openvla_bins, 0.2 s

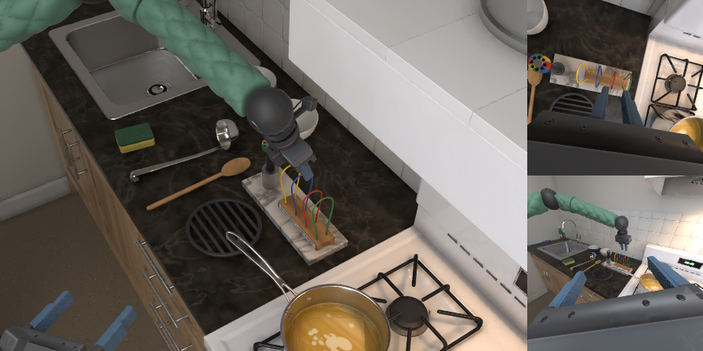R -239 189 930, 45 -56 70, 87 9 -49, 110. L 83 -12 1376, 34 51 79, 53 59 -61, 23. Camera 1192, -1 -70 -71

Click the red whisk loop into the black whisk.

128 128 128 128 128 128 255 131 133 136 128 128 128 54
